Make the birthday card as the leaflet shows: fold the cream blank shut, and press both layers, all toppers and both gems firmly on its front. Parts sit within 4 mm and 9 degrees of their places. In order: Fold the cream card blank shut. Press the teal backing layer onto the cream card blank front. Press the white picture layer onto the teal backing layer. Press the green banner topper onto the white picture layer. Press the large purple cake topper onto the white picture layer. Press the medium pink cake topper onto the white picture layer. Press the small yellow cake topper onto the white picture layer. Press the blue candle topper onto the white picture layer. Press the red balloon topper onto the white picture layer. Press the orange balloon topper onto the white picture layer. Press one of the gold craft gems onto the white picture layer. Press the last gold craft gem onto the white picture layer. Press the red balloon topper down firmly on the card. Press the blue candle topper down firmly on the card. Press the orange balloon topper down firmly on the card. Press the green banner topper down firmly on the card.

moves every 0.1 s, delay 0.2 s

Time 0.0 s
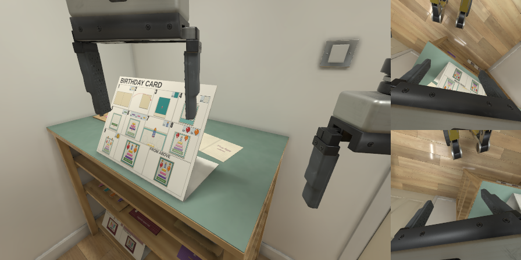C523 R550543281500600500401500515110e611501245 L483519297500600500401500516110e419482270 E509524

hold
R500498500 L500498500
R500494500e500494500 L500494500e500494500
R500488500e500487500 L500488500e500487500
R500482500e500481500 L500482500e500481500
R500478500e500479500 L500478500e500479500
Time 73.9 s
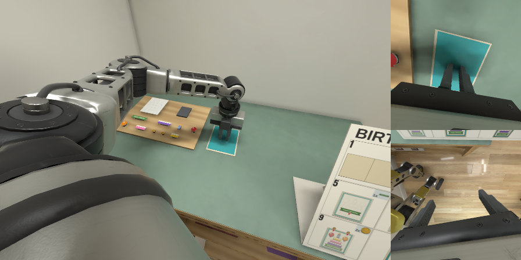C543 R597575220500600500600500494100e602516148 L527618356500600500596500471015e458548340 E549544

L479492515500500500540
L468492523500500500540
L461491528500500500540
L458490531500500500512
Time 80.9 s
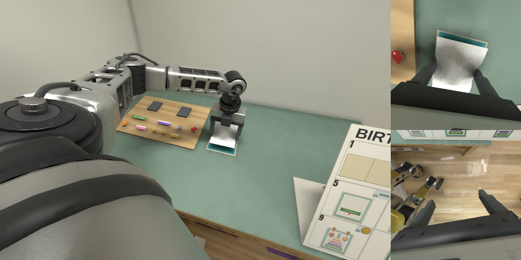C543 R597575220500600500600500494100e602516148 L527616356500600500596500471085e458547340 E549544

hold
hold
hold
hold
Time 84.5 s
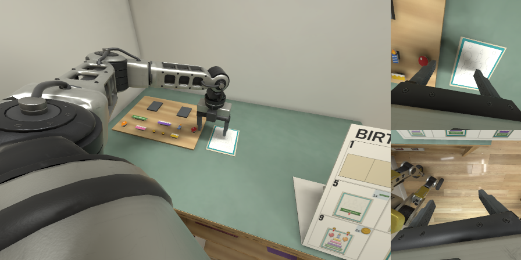C543 R597575220500600500600500494100e602516148 L510612362501600499595499470088e441542338 E549544

L451494515499501500500
L451496514
L450498514
L450499514
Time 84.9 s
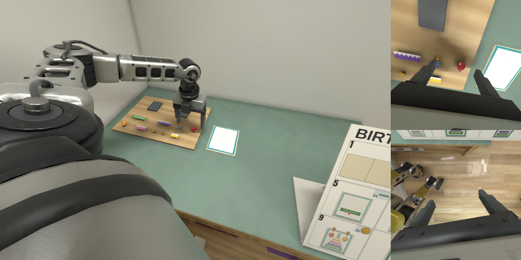C543 R597575220500600500600500494100e602516148 L489609368501600499595499468088e427537332 E549544

L449500514
L450501514
L450501515
L451499517501499501500
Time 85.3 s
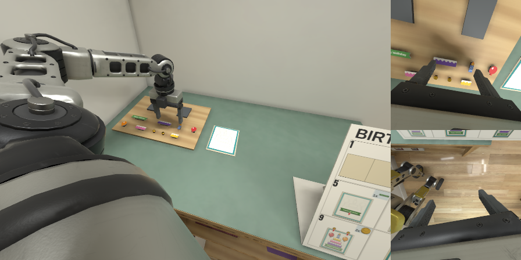C543 R597575220500600500600500494100e602516148 L467609374501600499595499468088e417532325 E549544

L452499517
L457500515
L464502513501499500500
L477508508
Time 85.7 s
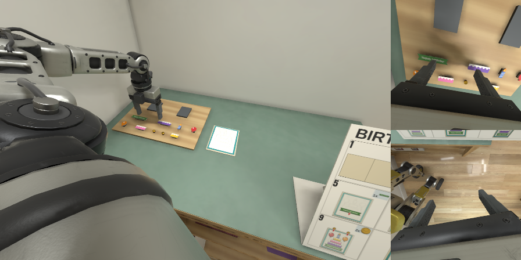C543 R597575220500600500600500494100e602516148 L447609381500600499595499469088e413529321 E549544

L490512504
L498509501
hold
hold
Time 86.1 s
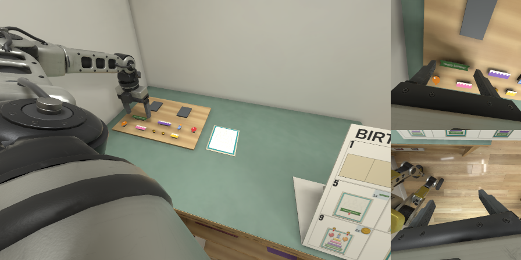C543 R597575220500600500600500494100e602516148 L438612384501600500595500470088e414530321 E549544

L500500500
hold
L499504500
L499508500500499501500
L499507501
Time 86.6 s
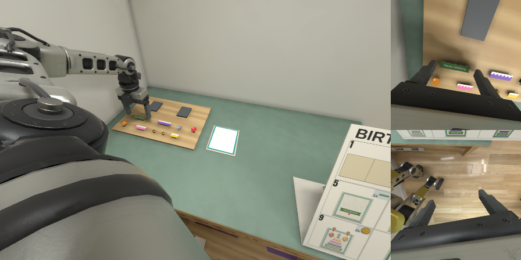C543 R597575220500600500600500494100e602516148 L438612384500600500595500470088e414530322 E549544

L500504501500500500500
hold
hold
L500500500500500500479
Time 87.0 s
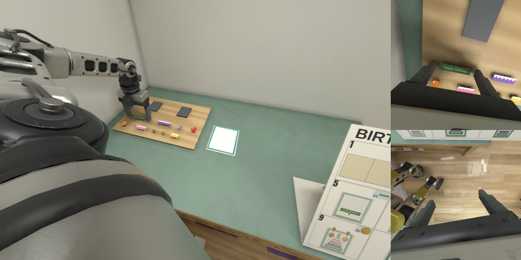C543 R597575220500600500600500494100e602516148 L438615384500600500595500470088e414530322 E549544

hold
hold
hold
L500498500
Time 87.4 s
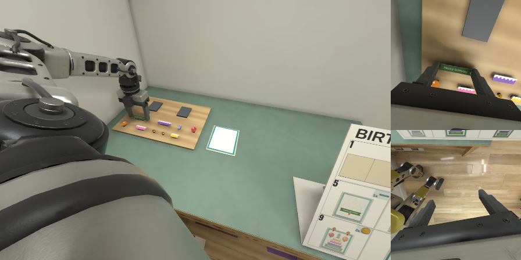C543 R597575220500600500600500494100e602516148 L438615384500600500595500470073e414530322 E549544

L500492500500500500492
L502486499
L511483495e494500496
L522485489
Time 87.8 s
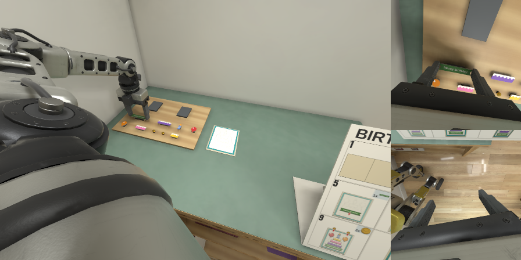C543 R597575220500600500600500494100e602516148 L439611383500600500595500470073e414529321 E549544

L536491484
L544498479
L549501477
L550501477
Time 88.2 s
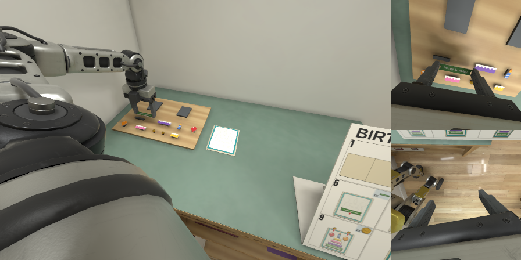C543 R597575220500600500600500494100e602516148 L452607377499600500595501470073e413529321 E549544

L550501477
L550501476
L550501477
L550501477
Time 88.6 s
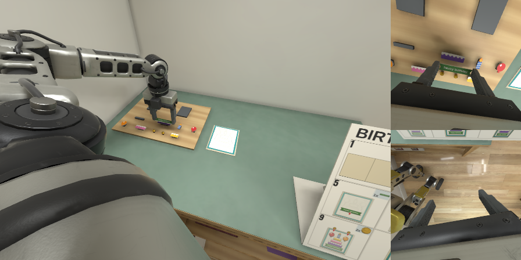C543 R597575220500600500600500494100e602516148 L473608367500600500595501470073e418532326 E549544

L550501477
L550501476e529510517
L550501477
L550501477
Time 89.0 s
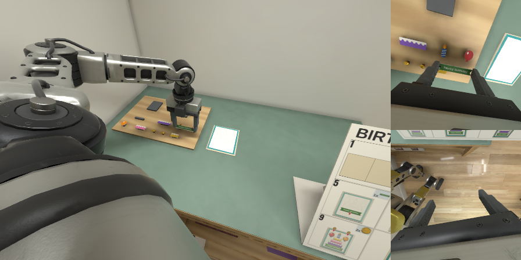C543 R597575220500600500600500494100e602516148 L495608358499600500595501470073e429538333 E549544

L549502477
L548502478
L539507482
L528513486
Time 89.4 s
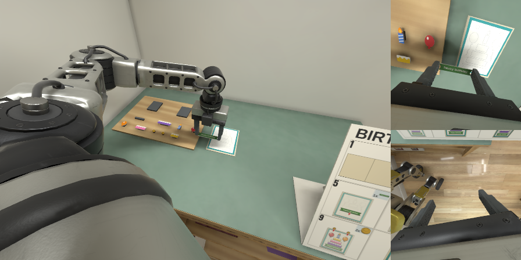C543 R597575220500600500600500494100e602516148 L516609348499600500595501470073e446543339 E549544

L514516493
L505515498
L501509500
hold
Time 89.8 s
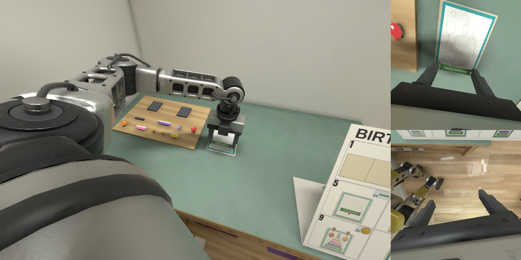C543 R597575220500600500600500494100e602516148 L524615344500600500595500470073e453547340 E549544

hold
L499502500
L499504501
L500505501
L501504500500500500510
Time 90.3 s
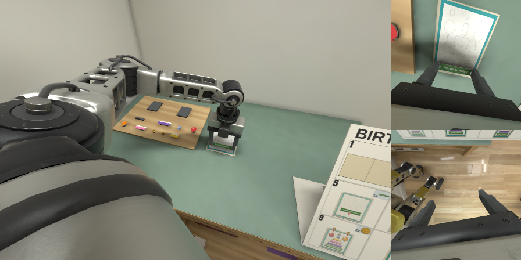C543 R597575220500600500600500494100e602516148 L524616344500600500595500470073e453548340 E549544

L500503499500500500506
hold
hold
L500499501
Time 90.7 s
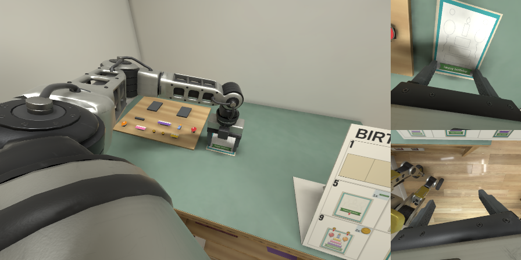C543 R597575220500600500600500494100e602516148 L524618344500600500595500470079e453548340 E549544

L500495501
L501492500499499499460
L504492496495499497460
L506495493492500496466
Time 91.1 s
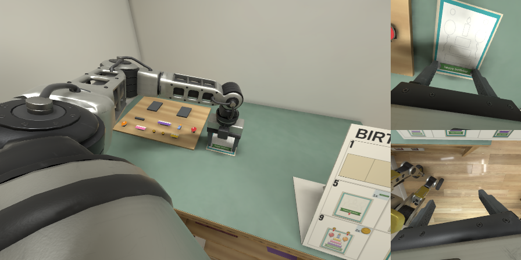C543 R597575220500600500600500494100e602516148 L524616344500600500596500471049e453548340 E549544

L507498493490500495500
L506499493491499495500e499499500
L504502496494499497500e499499500
L502505498e501501500
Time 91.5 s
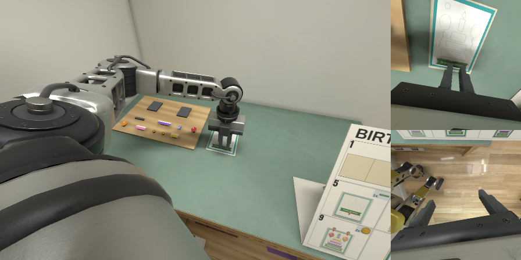C543 R597575220500600500600500494100e602516148 L526615342506599488595491472015e452548340 E549544

L501506499e501501500
L500503500
hold
L500501500
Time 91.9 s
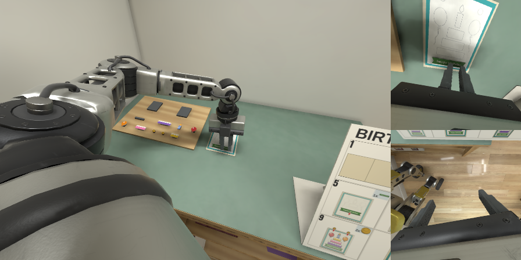C543 R597575220500600500600500494100e602516148 L527617341508599485595488473015e453548340 E549544

hold
L500501500
L500501500
L500502500
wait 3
L500501500
L500500500
L500499500
L500498500
L500493500
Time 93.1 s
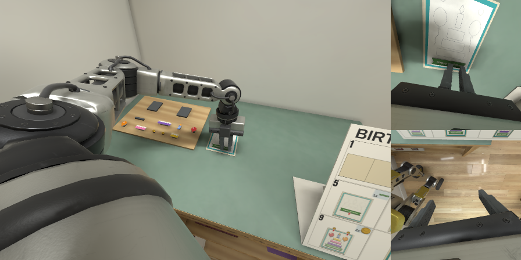C543 R597575220500600500600500494100e602516148 L527617341508599485595488473015e453548340 E549544

L498489501500500500540
L489489506501500500540
L477492512502500501540
L466493518502500501518
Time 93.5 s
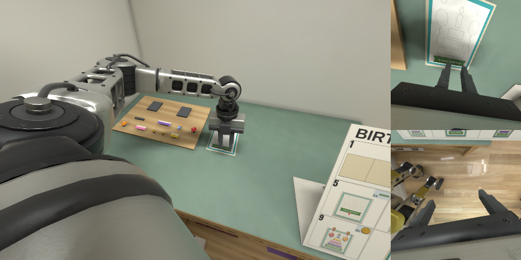C543 R597575220500600500600500494100e602516148 L525613342508599486595488473054e450546340 E549544

L459493522503500502500
L456493525504500502500
L456493525504500502500
L456495525503500502500
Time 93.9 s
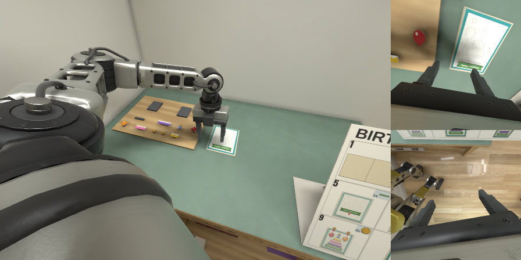C543 R597575220500600500600500494100e602516148 L506610352505599491596492472072e438542336 E549544

L456496525503500503500
L456498526503500502500
L456499526503501502500
L456500526503501502500
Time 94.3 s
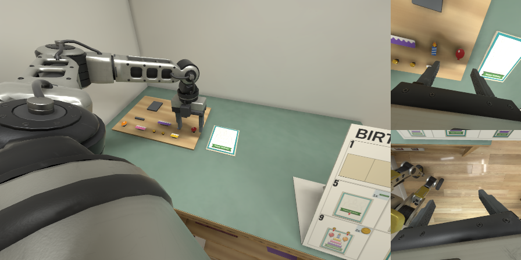C543 R597575220500600500600500494100e602516148 L490608362503600495596496472072e426537331 E549544

L458500525503501501500
L462501523503500501500
L469504519502500501500
L481509512
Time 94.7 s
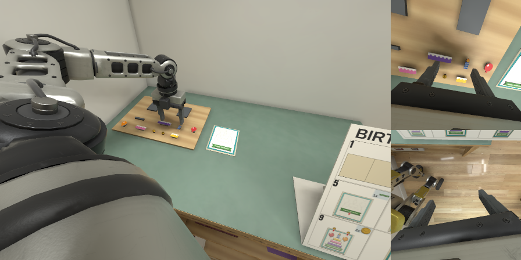C543 R597575220500600500600500494100e602516148 L472608372501600499596499471072e420533327 E549544

L492512505
L498509501
hold
hold
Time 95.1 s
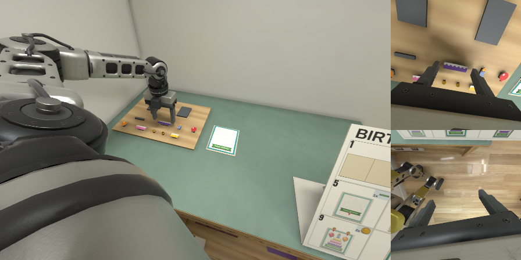C543 R597575220500600500600500494100e602516148 L467612375500600499596500470072e419533326 E549544

hold
L500504500
L500508500
L500507500
L500504500
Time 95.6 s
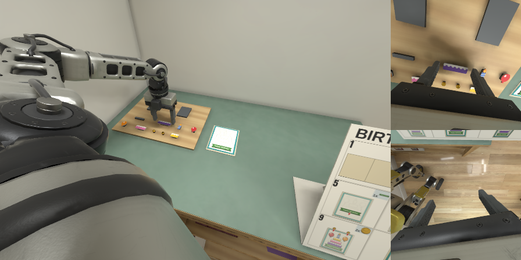C543 R597575220500600500600500494100e602516148 L467614375500600499596500470072e420534327 E549544

hold
hold
L500500501501500500479
hold
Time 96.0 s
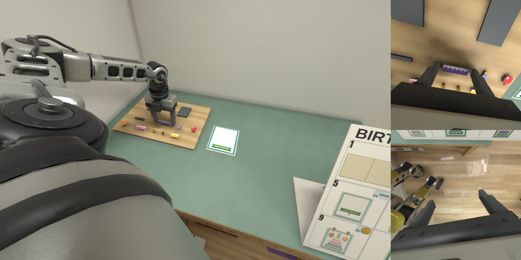C543 R597575220500600500600500494100e602516148 L467615375500600500596500470072e420534327 E549544

L500500500
hold
L500499500
L500493500500500501492
L502486499
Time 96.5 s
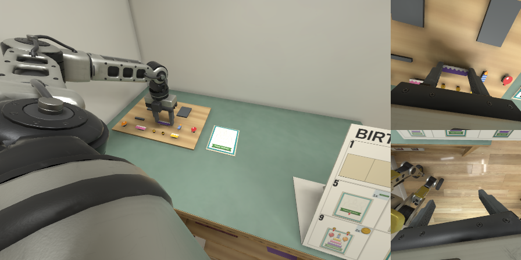C543 R597575220500600500600500494100e602516148 L467615375500600500596500470057e420534327 E549544

L510483496
L519484491
L531491486
L541498482
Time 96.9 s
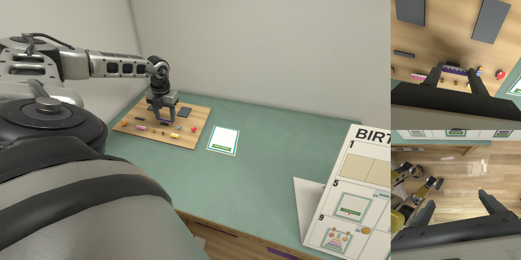C543 R597575220500600500600500494100e602516148 L472608373499600501596501471057e420533327 E549544

L546501480
L546501479
L546501479e525508514
L546502480
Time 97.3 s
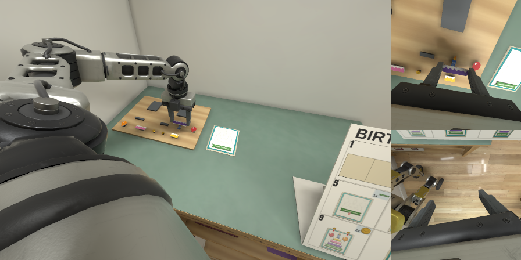C543 R597575220500600500600500494100e602516148 L489608365499600500596501470057e427538332 E549544

L546501480
L546502479
L546501480
L544502481
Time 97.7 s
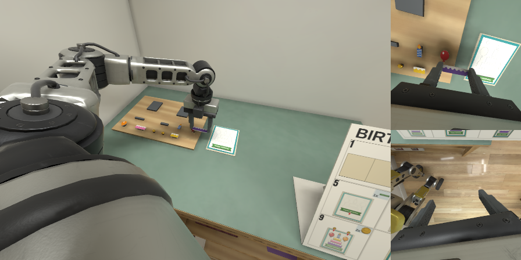C543 R597575220500600500600500494100e602516148 L509609357499600500596501470057e441542338 E549544

L536508484
L525514488
L512517494
L504515498
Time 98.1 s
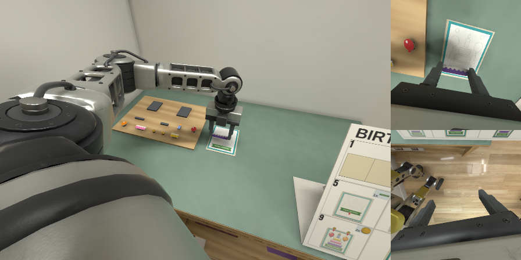C543 R597575220500600500600500494100e602516148 L525613350499600500596501470057e454546340 E549544

L500509500
hold
hold
hold
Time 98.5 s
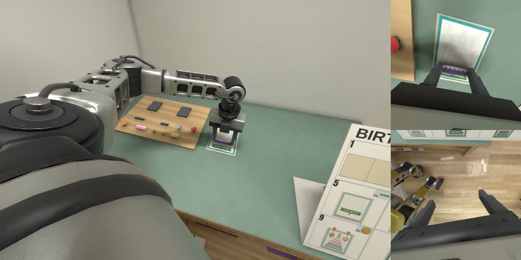C543 R597575220500600500600500494100e602516148 L525616350499600500596501470057e455548340 E549544

hold
L500501500
L500503500500501499500
L500505500
L500505500500500500510
L500503500500500500506
hold
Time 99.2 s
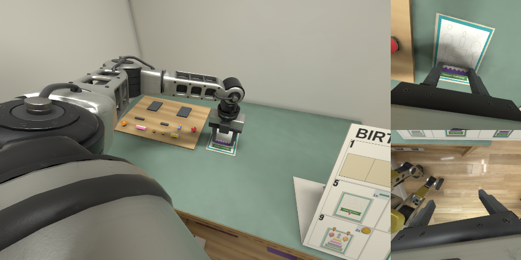C543 R597575220500600500600500494100e602516148 L525617350500600500595500470057e455548340 E549544

hold
L500499500
L500496500
L501492500499499500460
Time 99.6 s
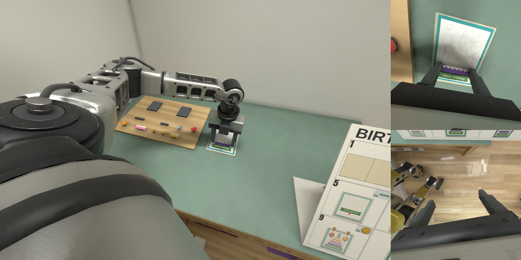C543 R597575220500600500600500494100e602516148 L525618350500600500595500470063e455549340 E549544

L503492496495499498460
L506495493492500496482
L506498492490500495500
L506499492491499495500
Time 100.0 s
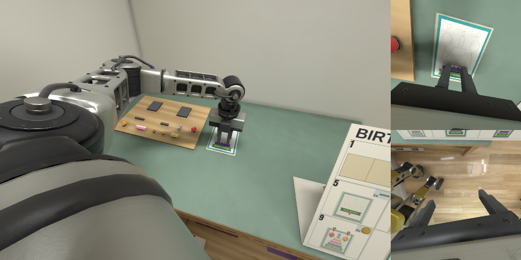C543 R597575220500600500600500494100e602516148 L526615349502600496595497470021e455548340 E549544

L504502494494499497500
L502505498
L501506500
hold
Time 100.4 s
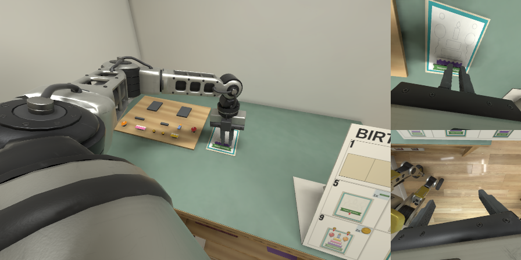C543 R597575220500600500600500494100e602516148 L528615346508599485595488472015e454549340 E549544

L500501499
L500501500
L500501500
L500501500
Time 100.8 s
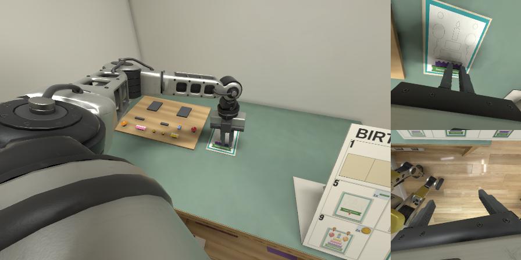C543 R597575220500600500600500494100e602516148 L529616346508599485595488472015e455549340 E549544

hold
L500502500
hold
L500502500
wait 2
L500501500
L500500500
hold
L500498500
L500493500
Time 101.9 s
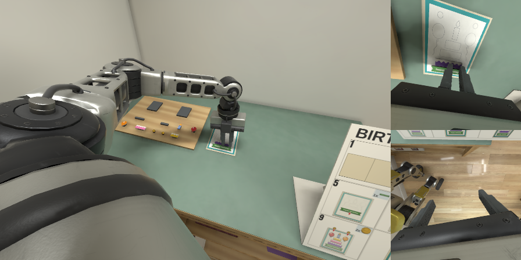C543 R597575220500600500600500494100e602516148 L529617346508599485595488472015e455549340 E549544

L498489500500500500540
L486489503500500500540
L472492506501501501522
L459493509502501501500
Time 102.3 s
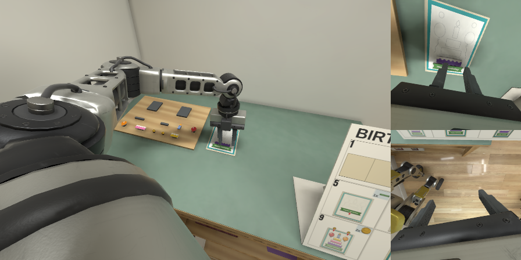C543 R597575220500600500600500494100e602516148 L524613347508599486595489472055e452548340 E549544

L451492511503501501500
L447492512503501502500
L446492513503501502500
L446494514503501502500
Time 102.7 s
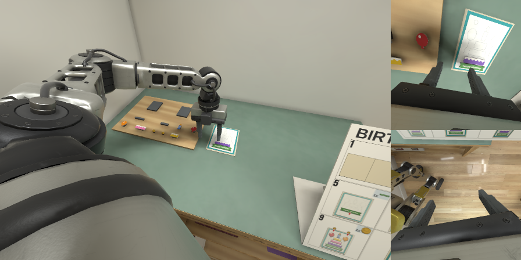C543 R597575220500600500600500494100e602516148 L504609351505599490595492470058e436542336 E549544

L446496514503501502500
L447497515503500502500
L447499516503500502500
L447500517503500502500
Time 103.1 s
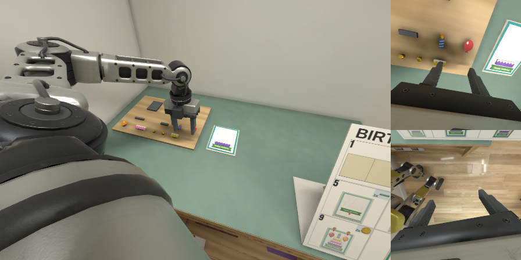C543 R597575220500600500600500494100e602516148 L483608356503600494595495469058e420534327 E549544

L447501517502500502500
L447501517502499501500e481488481
L448501516502499501500
L454502514502499501500
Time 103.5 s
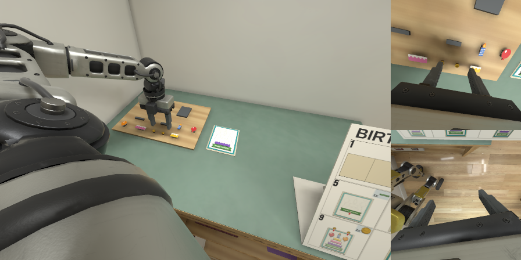C543 R597575220500600500600500494100e602516148 L458608364501600498595498469058e411527319 E549544

L461504511
L476509507501500500500
L489512503
L497509501
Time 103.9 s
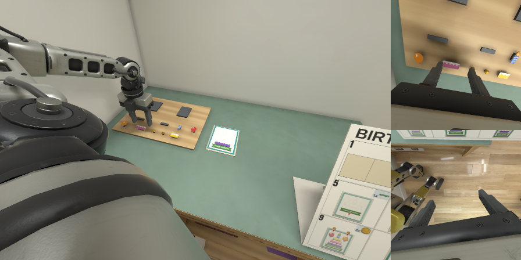C543 R597575220500600500600500494100e602516148 L444611368501600500595499470058e408524314 E549544

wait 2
L500500500
L500501500
L500504500
L500508499500499500500
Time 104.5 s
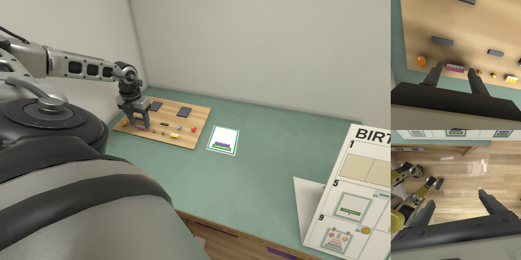C543 R597575220500600500600500494100e602516148 L444612368500600500595500470058e408525315 E549544

L501507499
hold
L500501500
L499500500500500500479
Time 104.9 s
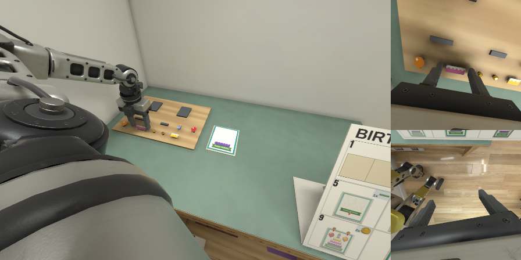C543 R597575220500600500600500494100e602516148 L444615368500600500596500470058e408525316 E549544

hold
L500500500
hold
L500499500
